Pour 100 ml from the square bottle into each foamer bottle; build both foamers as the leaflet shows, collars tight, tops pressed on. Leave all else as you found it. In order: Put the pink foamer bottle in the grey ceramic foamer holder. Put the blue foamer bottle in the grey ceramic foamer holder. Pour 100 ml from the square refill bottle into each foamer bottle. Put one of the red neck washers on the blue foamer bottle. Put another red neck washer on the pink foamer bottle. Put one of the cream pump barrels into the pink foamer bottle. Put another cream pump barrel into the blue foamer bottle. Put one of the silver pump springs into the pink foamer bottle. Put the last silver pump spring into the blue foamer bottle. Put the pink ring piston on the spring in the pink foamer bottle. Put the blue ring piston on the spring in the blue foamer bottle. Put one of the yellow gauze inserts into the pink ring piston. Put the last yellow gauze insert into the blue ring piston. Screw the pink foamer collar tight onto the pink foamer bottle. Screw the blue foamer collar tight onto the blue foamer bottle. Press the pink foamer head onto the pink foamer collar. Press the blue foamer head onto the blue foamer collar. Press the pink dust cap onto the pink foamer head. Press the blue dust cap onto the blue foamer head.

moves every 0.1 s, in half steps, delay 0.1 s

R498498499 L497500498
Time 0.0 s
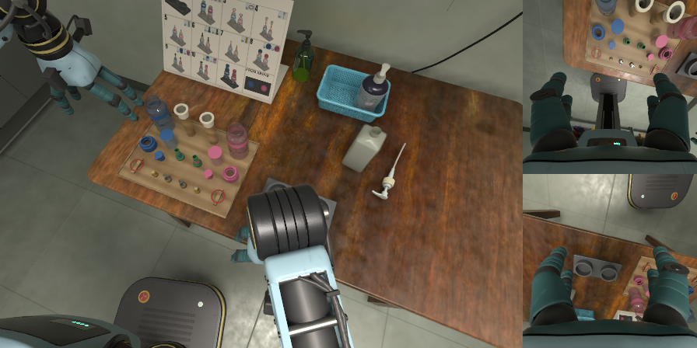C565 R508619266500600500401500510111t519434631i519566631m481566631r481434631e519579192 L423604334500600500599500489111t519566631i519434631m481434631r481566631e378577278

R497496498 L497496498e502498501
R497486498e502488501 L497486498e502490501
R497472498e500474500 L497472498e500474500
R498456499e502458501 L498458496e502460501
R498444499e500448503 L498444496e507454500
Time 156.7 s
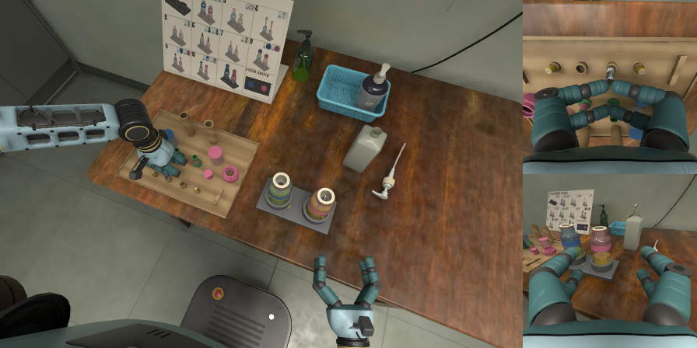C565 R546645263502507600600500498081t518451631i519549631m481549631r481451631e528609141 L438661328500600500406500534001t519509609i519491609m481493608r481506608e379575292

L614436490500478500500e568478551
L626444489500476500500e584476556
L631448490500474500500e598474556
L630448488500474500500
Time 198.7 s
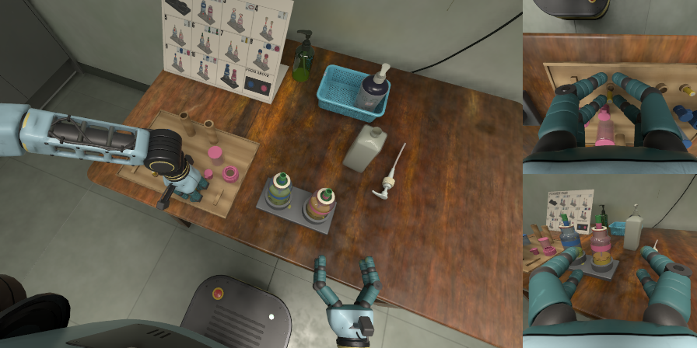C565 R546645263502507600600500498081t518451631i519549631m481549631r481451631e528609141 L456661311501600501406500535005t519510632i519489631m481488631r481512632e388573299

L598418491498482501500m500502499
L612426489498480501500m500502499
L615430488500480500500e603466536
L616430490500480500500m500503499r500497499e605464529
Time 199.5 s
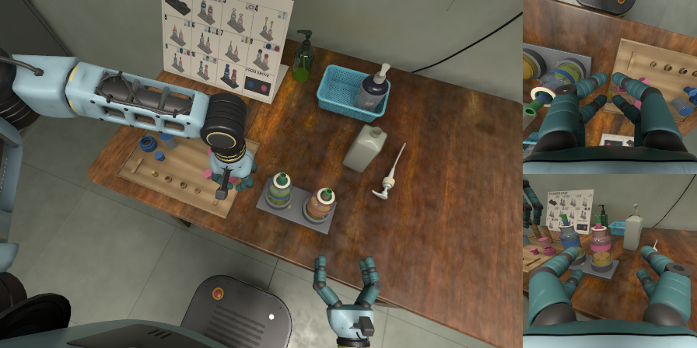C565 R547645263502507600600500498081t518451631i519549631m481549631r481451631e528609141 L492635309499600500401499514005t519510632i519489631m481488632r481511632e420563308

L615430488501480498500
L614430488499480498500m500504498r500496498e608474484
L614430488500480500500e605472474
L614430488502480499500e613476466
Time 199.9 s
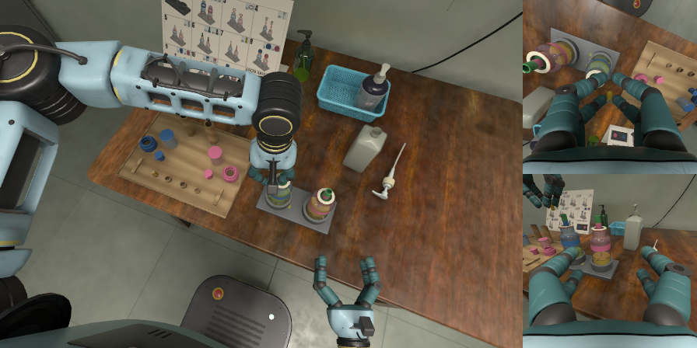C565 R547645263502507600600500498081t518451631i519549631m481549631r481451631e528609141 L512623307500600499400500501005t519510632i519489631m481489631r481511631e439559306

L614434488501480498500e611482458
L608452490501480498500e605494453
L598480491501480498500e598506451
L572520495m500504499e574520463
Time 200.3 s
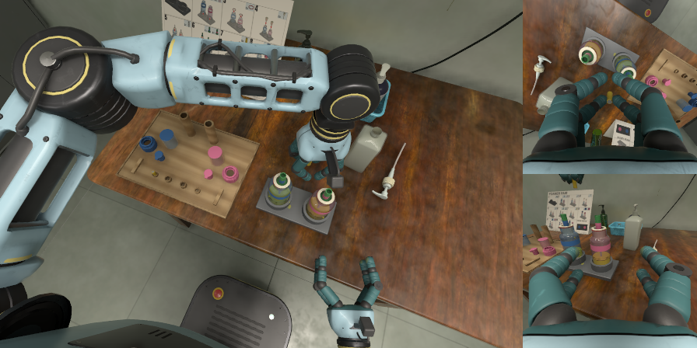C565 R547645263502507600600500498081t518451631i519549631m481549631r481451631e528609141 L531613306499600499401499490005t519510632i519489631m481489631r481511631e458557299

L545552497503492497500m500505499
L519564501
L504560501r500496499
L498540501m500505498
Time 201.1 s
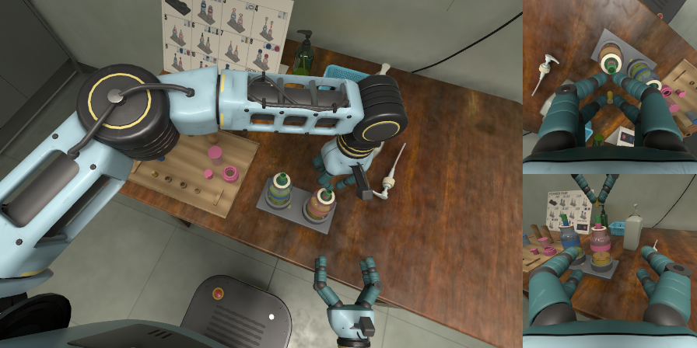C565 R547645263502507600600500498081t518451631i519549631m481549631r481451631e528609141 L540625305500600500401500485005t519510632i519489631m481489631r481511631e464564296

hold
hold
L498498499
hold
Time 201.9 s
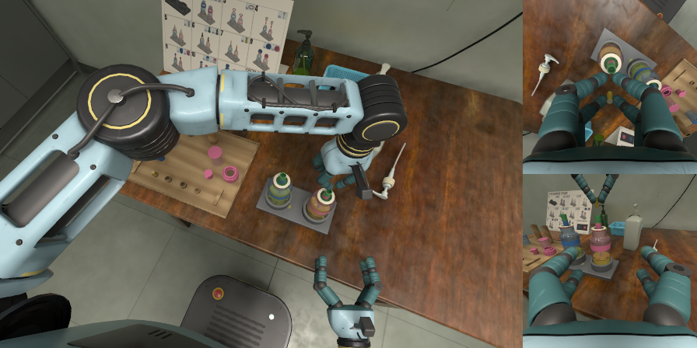C565 R547645263502507600600500498081t518451631i519549631m481549631r481451631e528609141 L540625305500600500401500484005t519510632i519489631m481489631r481511631e464564296

hold
L496498499
hold
hold
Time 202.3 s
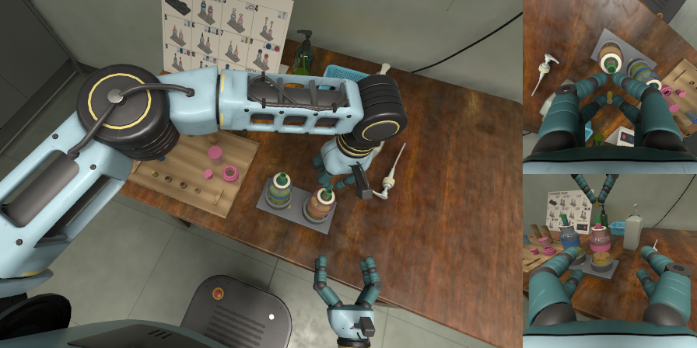C565 R547645263502507600600500498081t518451631i519549631m481549631r481451631e528609141 L540625305500600500401500484005t519510632i519489631m481489631r481511631e463564297

hold
L497500497
L496502493504500501500m500506498
L497502489508500500500m500506498
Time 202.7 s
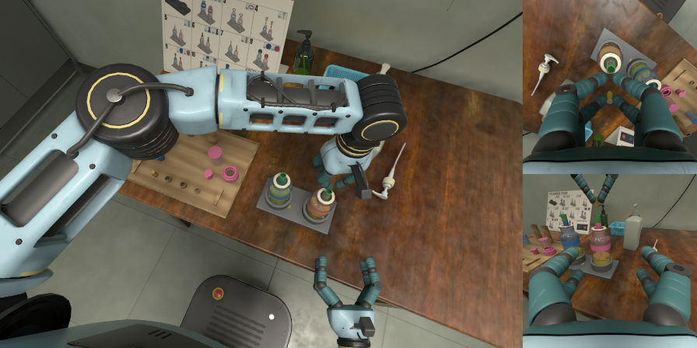C565 R547645263502507600600500498081t518451631i519549631m481549631r481451631e528609141 L539625305500600500401500485005t519510632i519489631m481489631r481511631e463564297

L498504486511500501500m500506497r500494497
L500504485511500501500
L500504485511500501500
L499504484511500501500
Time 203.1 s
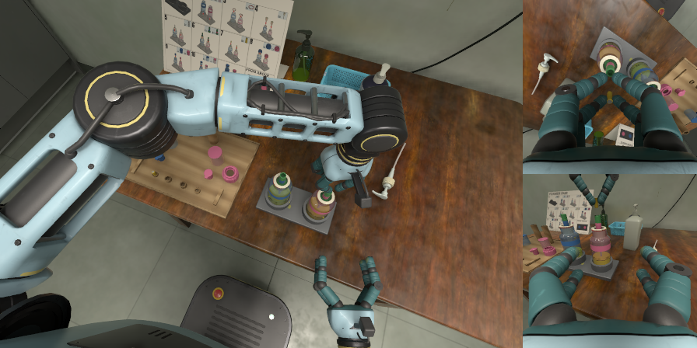C565 R547645263502507600600500498081t518451631i519549631m481549631r481451631e528609141 L539626303499600506401500485005t519510632i519489631m481489631r481511631e464562296

L499504484513500500500r500493498
L499504484511500501500
L498504486513500502500
L497504484511500503500m500506498
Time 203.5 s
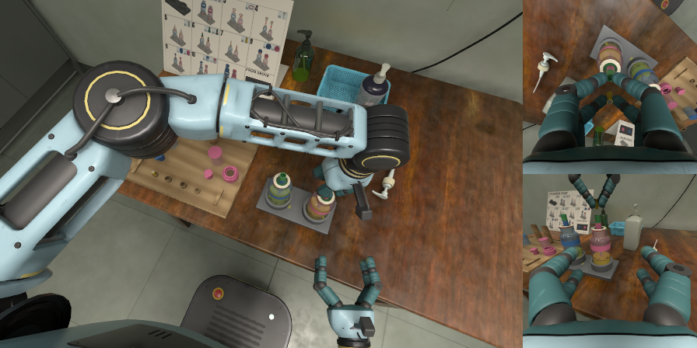C565 R547645263502507600600500498081t518451631i519549631m481549631r481451631e528609141 L540627301499599513401501485005t519510632i519489631m481489631r481511631e465561295

L497504484511500503500e509488489
L499504484511500501500e509486489
L499504484513500500500
L500504485513500500500m500507498
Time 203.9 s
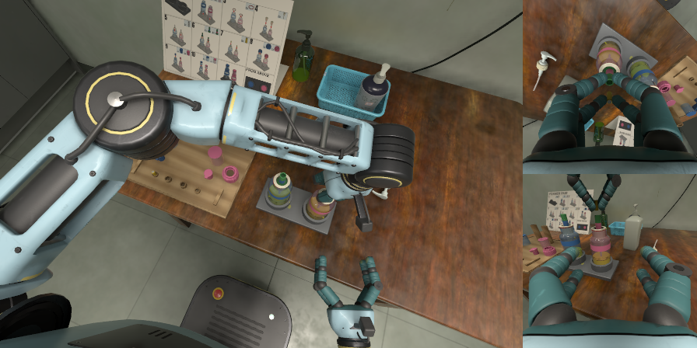C565 R547645263502507600600500498081t518451631i519549631m481549631r481451631e528609141 L540628298497598520401500485005t519510632i519489631m481489631r481510631e466559293

L500504485513500500500
L499504484511500501500
L499504484511500501500
L498504486511500501500
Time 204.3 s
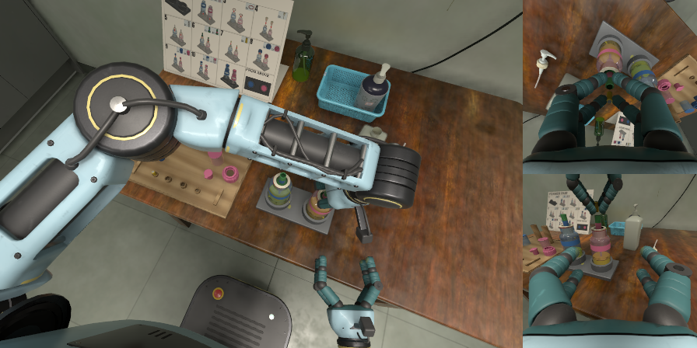C565 R547645263502507600600500498081t518451631i519549631m481549631r481451631e528609141 L540628296497596527401501485005t519510632i519489631m481489631r481510631e468558292

L498506488
L498508492504500501500
L498508494m500508497r500494497
L497506497
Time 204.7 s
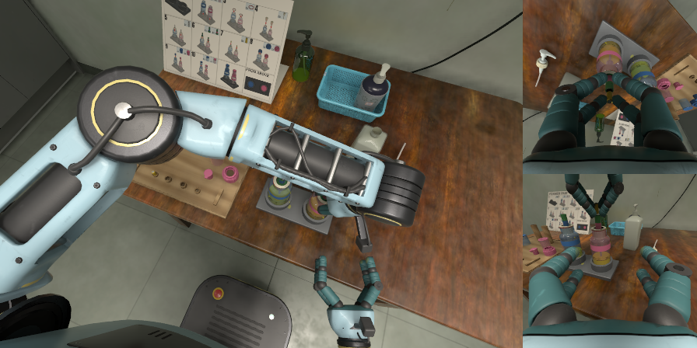C565 R547645263502507600600500498081t518451631i519549631m481549631r481451631e528609141 L540630295496595531401501485005t519510632i519489631m481489631r481510631e469558291

L499502496
L498502499493500498500
L496502501482500497500
L495502506472500496500
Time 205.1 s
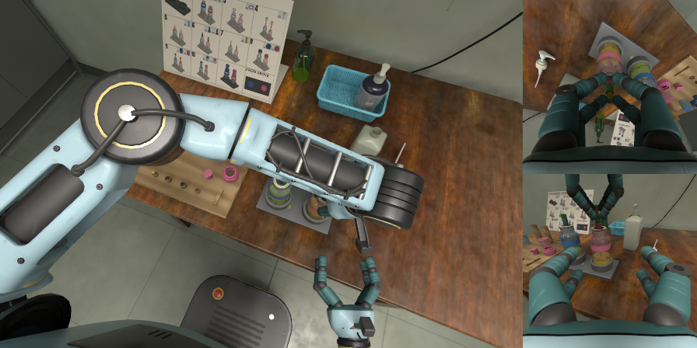C565 R547645263502507600600500498081t518451631i519549631m481549631r481451631e528609141 L540630294496596529401501485005t519510632i519489631m481489631r481511631e469559291

L496502507467500495500
L497502509465500494500
L497502509465500494500r500493498
L496502507474500495500
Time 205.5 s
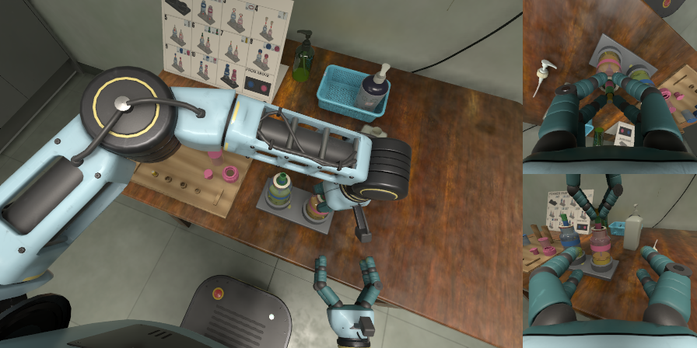C565 R547645263502507600600500498081t518451631i519549631m481549631r481451631e528609141 L540631295499599510401501484005t519510632i519489631m481489631r481511631e465564295

L497500503484500496500
hold
L498498499m500507497
hold
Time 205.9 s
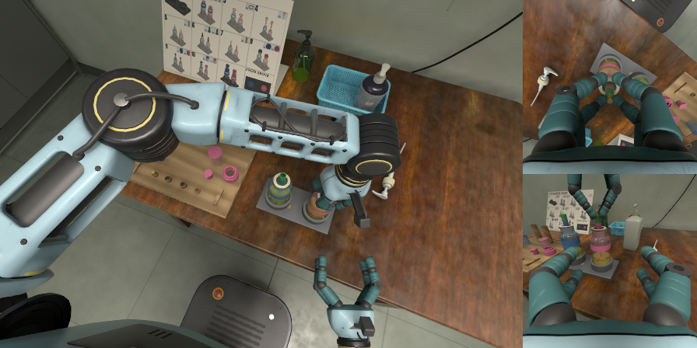C565 R547645263502507600600500498081t518451631i519549631m481549631r481451631e528609141 L540631296501600501401501484005t519510632i519489631m481490631r481511631e464565297

Lt500501500
Lt500507500i500494500m500499498r500500498
Lm500498498r500501498
Lm500497498r500502498
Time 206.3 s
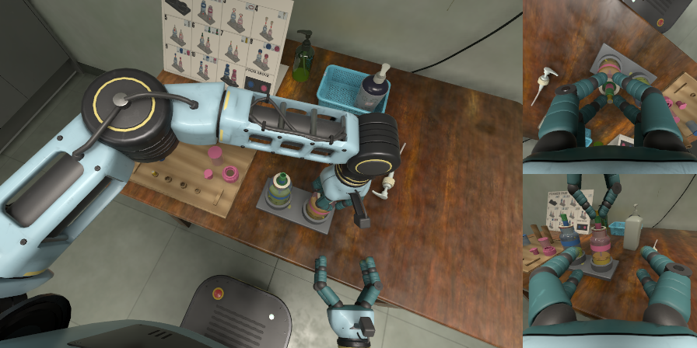C565 R547645263502507600600500498081t518451631i519549631m481549631r481451631e528609141 L540631296501600501401501484010t519514632i519487631m481489631r481512631e464565297

Lm500497499r500502499
Lm500497500r500503500
Lm500497502r500504502
L498484499m500497502
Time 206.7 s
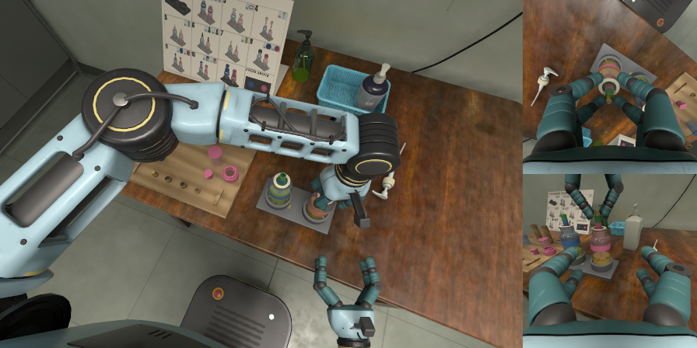C565 R547645263502507600600500498081t518451631i519549631m481549631r481451631e528609141 L540631296501600501401501484017t519517632i519483631m481485629r481514630e464565297

L498460499
L486436502500502500500e486464502
L466420506500504500500i500499500r500501500e466450510
L435436513500508500500
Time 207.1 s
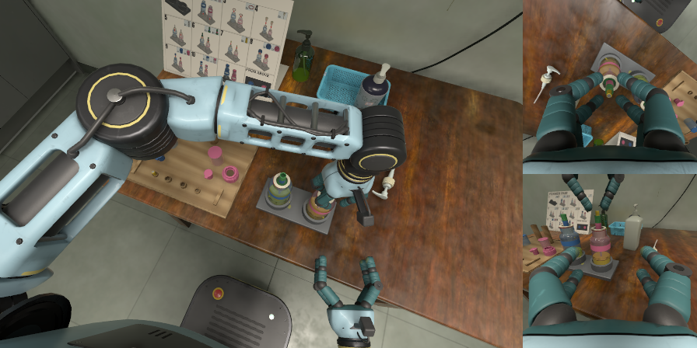C565 R547645263502507600600500498081t518451631i519549631m481549631r481451631e528609141 L539625296501600501401501485017t519517632i519483631m481483631r481517631e461561297

L404472521498512501500
L383510527499514502500
L373534530499516502500
L371542531499516502500e383510535
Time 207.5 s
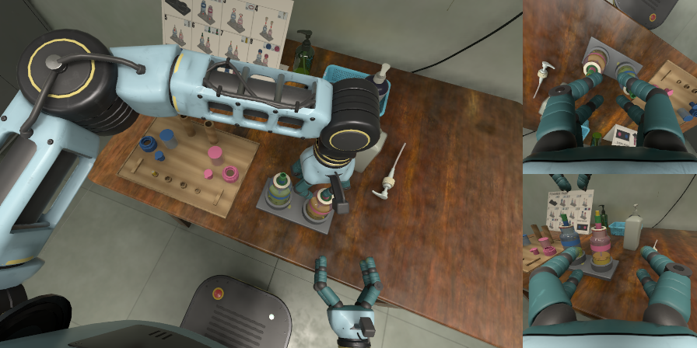C565 R547645263502507600600500498081t518451631i519549631m481549631r481451631e528609141 L524620300502600501400502491018t519517632i519482631m481483631r481518631e445558305

L371544529499516502500e382508525
L373542528499516502500t500501500i500499500m500499500r500501500
L372542526499516502500i500500499r500500499
L373544528499516502500i500499500r500501500
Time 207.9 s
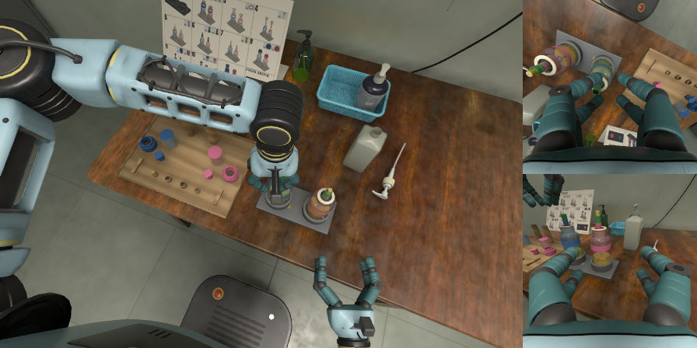C565 R547645263502507600600500498081t518451631i519549631m481549631r481451631e528609141 L503627305502600501400502501019t519518632i519482631m481483631r481518631e424560308

L373544528499516502500m500499500
L373544528499516502500e383520481
L372544526499516502500e385522472
L372542526501516502500t500501500i500499500m500499500r500501500e388520463
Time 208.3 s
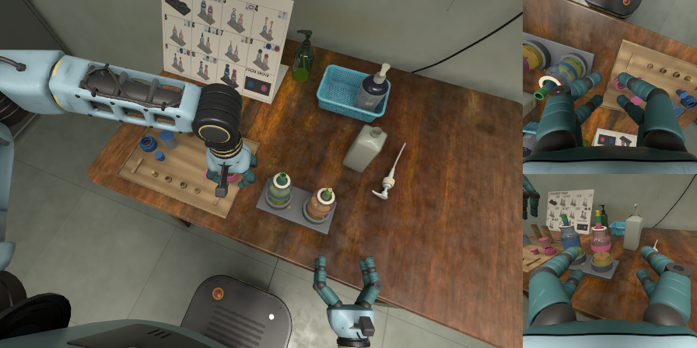C565 R547645263502507600600500498081t518451631i519549631m481549631r481451631e528609141 L481635310502600500401501510020t519518632i519482631m481482631r481518631e404564305

L375542528501516502500e395524457
L375544528501516502500e396524448
L375544528499516502500
L373544528499516502500
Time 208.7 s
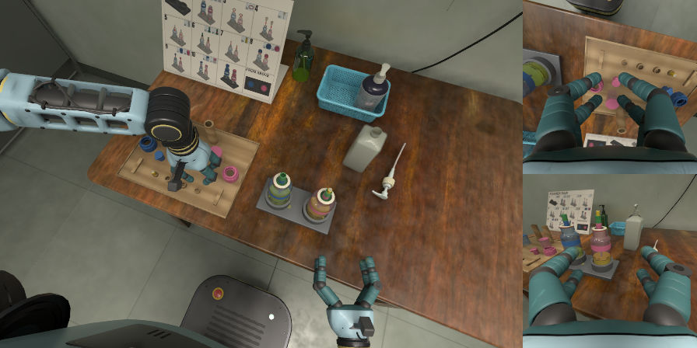C565 R547645263502507600600500498081t518451631i519549631m481549631r481451631e528609141 L460642315502600500402501520022t519519632i519481631m481481631r481519631e385568297

L374542526501516502500
L374544526501516504500t500501500i500499500m500499500r500501500
L375544528501516504500
L384548525501514504500
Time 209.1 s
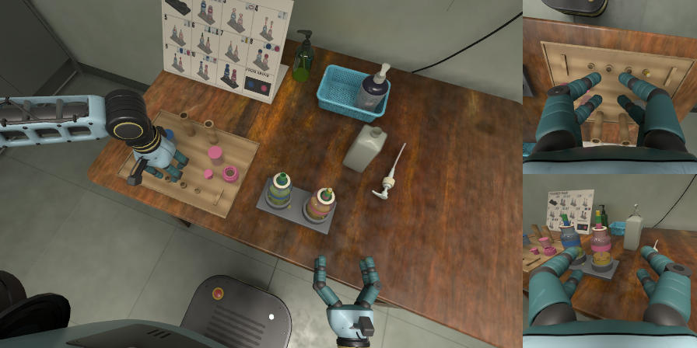C565 R546645263502507600600500498081t518451631i519549631m481549631r481451631e528609141 L439649320501600500404501529023t519520632i519480631m481480631r481520631e372573285

L398552523501512502500
L426556516501510502500
L457558509
L482544503
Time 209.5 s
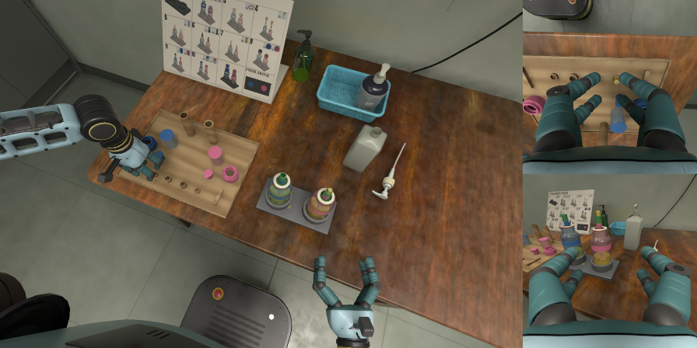C565 R546645263502507600600500498081t518451631i519549631m481549631r481451631e528609141 L422658323501600500407501536024t519520632i519480631m481480631r481520631e367576278

L496524499
L499508498
hold
hold
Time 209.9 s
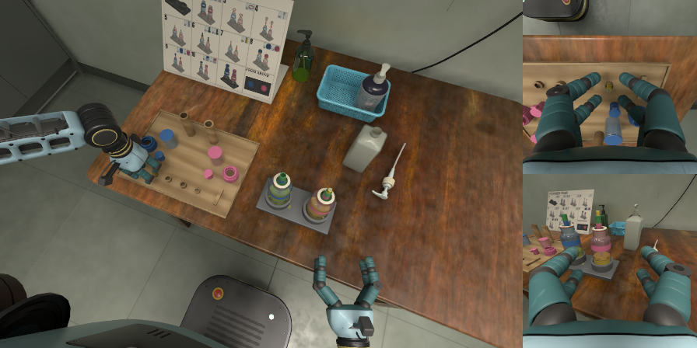C565 R546645263502507600600500498081t518451631i519549631m481549631r481451631e528609141 L421663324500600500407500536024t519520632i519480631m481480631r481520631e368576279

hold
hold
hold
hold
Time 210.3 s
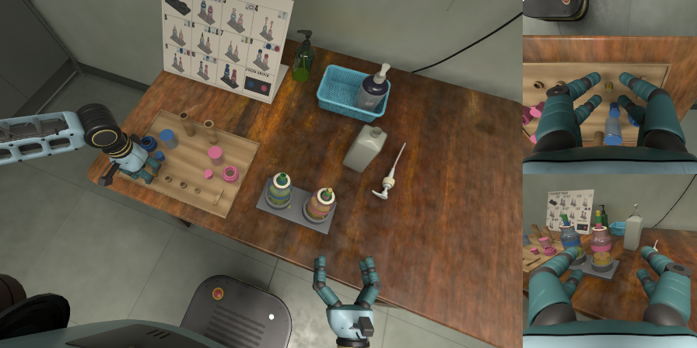C565 R546645263502507600600500498081t518451631i519549631m481549631r481451631e528609141 L421663324500600500407500536024t519520632i519480631m481480631r481520631e368576279

L504498499
hold
hold
hold
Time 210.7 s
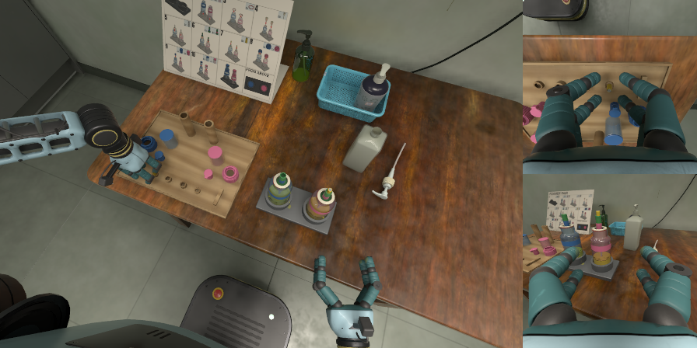C565 R546645263502507600600500498081t518451631i519549631m481549631r481451631e528609141 L421663324500600500407500536024t519520632i519480631m481480631r481520631e368576279

L501502498t500498500i500502500m500502500r500498500
L503514497
L504530499t500498499
L502540499t500495498i500507498m500507498r500493498
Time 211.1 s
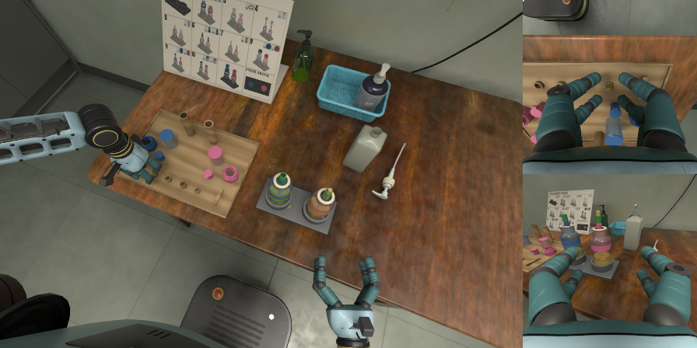C565 R546645263502507600600500498081t518451631i519549631m481549631r481451631e528609141 L422664323500600500407500536021t519518632i519481631m481481631r481519631e368577280

L500540500t500499500i500501500m500501500r500499500
L502526499
L502512499
Li500499500m500499500
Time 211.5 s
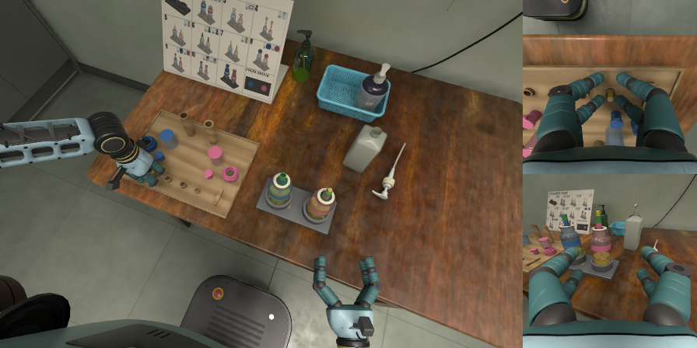C565 R546645263502507600600500498081t518451631i519549631m481549631r481451631e528609141 L422670324500600500407500536017t519517631i519483631m481483631r481517631e370578282

Lt500494500i500505500m500505500r500495500
hold
Lm500505500r500495500
Lt500497499i500503499m500503499r500497499
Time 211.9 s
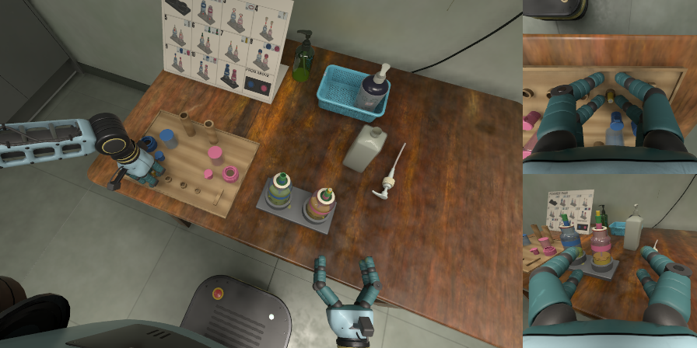C565 R546645263502507600600500498081t518451631i519549631m481549631r481451631e528609141 L422670324500600500407500536009t519512631i519487631m481487631r481513631e370578282

L501496498t500494498i500508497m500508497r500492497
L501476498t500498499i500503499m500503499r500497499
L504452499500498500500t500496499i500506498m500507498r500493498
L522426497500496500500t500503501i500498502m500500501r500499501
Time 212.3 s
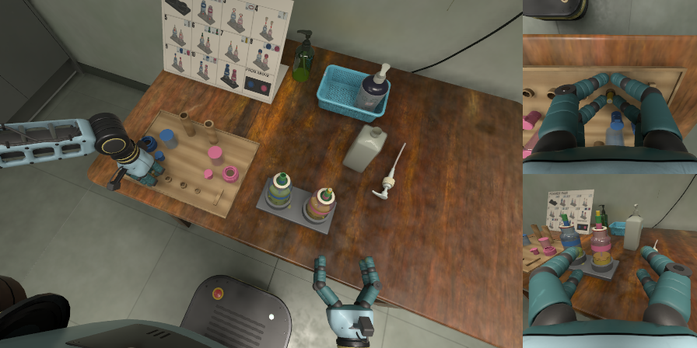C565 R546645263502507600600500498081t518451631i519549631m481549631r481451631e528609141 L422668324500600500407500536000t519508630i519492629m481489631r481511631e369577281

L546416494500492500500
L579422491500488500500e523480533
L603434488498484501500m500502500e547474553
L619446487498480501500i500499500
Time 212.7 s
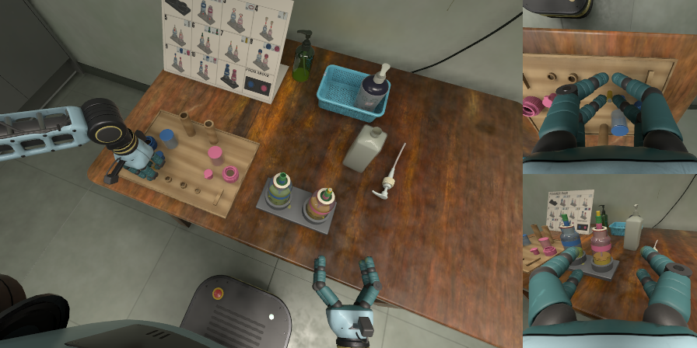C565 R546645263502507600600500498081t518451631i519549631m481549631r481451631e528609141 L430655323500600500405500531004t519510631i519490631m481488632r481511632e372574284

L623450486500480500500r500498499
L625450485500480500500m500502499
L625450485500480500500
L625450485499480498500m500503499r500498499e593476559
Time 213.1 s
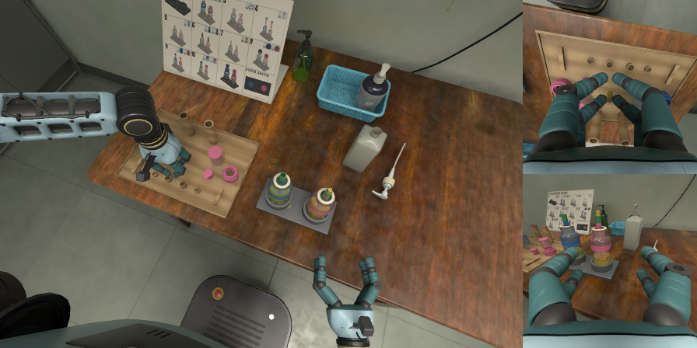C565 R547645263502507600600500498081t518451631i519549631m481549631r481451631e528609141 L451647321499600500402499520005t519511631i519490631m481488632r481511632e385570297

L623450486499480498500m500503499e597472552
L623450486499480498500e601472544
L623450486499480498500r500497499e605472537
L623450484499480498500
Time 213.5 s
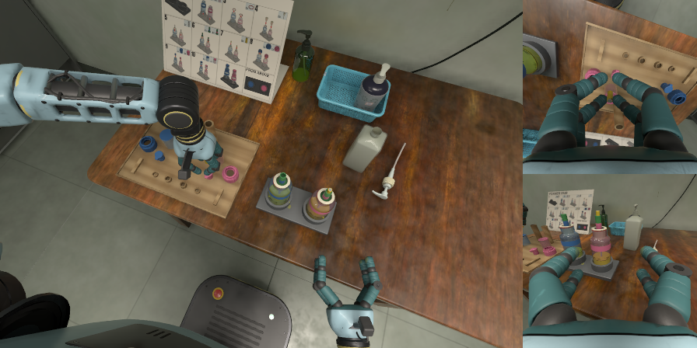C565 R547645263502507600600500498081t518451631i519549631m481549631r481451631e528609141 L472638319499600500400499508005t519511631i519489631m481489632r481511632e402565305

L623450484501480498500m500503498r500497498
L621450484502480499500
L621452484502480499500
L617452485501482498500r500497499
